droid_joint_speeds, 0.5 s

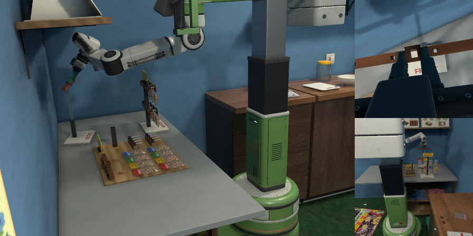R joints 0 74 67 82 -39 -91 -56, 881 -386 1144, 57 -13 -81, -24 -97 0, 25. Torso joints 548. Base. Camera 899 1550 1459, -29 -91 -29, -95 31 -6

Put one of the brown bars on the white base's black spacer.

[0.10, -0.01, -0.02, -0.18, 0.02, 0.10, 0.08, 0.83, 0.000, 0.000, 0.000, 0.000]
